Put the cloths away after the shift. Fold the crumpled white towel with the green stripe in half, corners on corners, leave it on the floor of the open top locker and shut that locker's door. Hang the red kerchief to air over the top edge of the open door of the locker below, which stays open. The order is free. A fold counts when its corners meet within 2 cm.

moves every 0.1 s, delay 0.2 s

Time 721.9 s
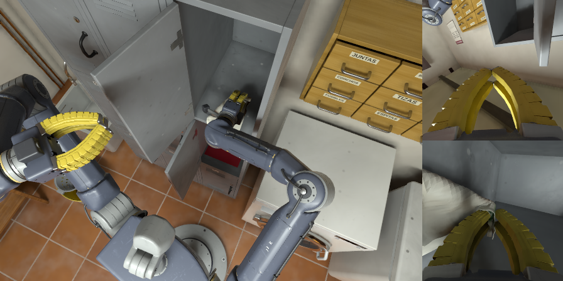C567 R528729398541534585514406531001e562679292 L449616308588496547454483587000e371660352

R508504521501505499500e484502511
R507504520501504499500e487507512
R508504520502504500500
R508504520502505500500
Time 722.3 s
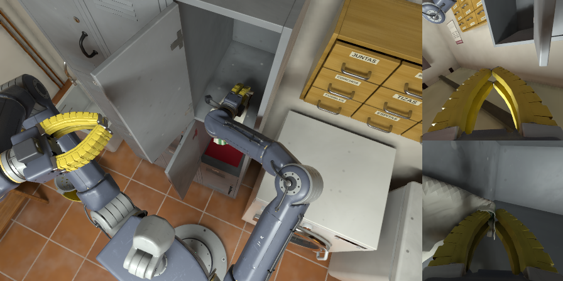C567 R532731407547533582516406529001e556680297 L449616308588496547454483587000e371660352

R508505520501505499500
R508507520500505499500
R508508519500505500500
R508508518500505501500
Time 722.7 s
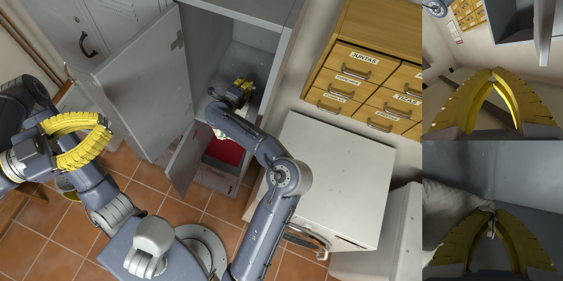C567 R536733415553531579517405526001e551685303 L449616308588496547454483587000e371660352

R507508517500505500500
R508508516500505500500
R506508514500504500500
R505506511500503500500
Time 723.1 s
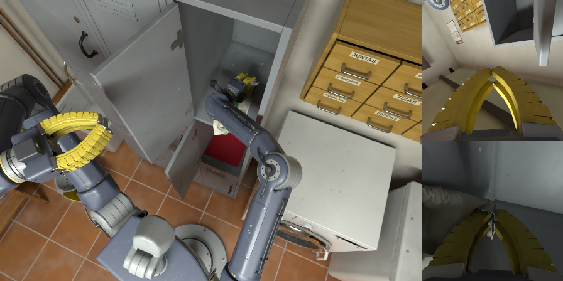C567 R539737423558532575520405525001e546691308 L449616308588496547454483587000e371660352

R503504508500502500500
R502503505
R502501503500501500500
R501500501
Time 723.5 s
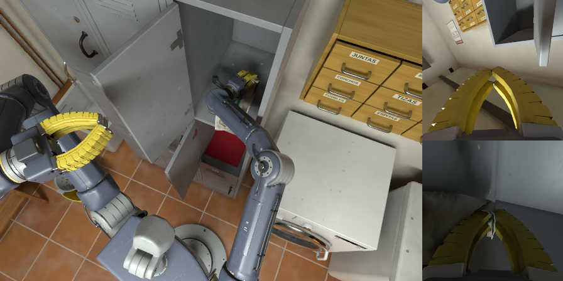C567 R541739427561532572521405525001e544695311 L449616308588496547454483587000e371660352

hold
hold
hold
R501500502500502501500
R503501504500505501500
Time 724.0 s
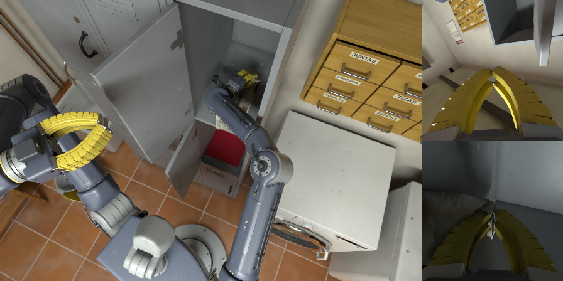C567 R541739427561532572521405525001e543695311 L449616308588496547454483587000e371660352

R505503507499507501500
R507505509499509500500
R508505510500508500500
R506505510500506501500
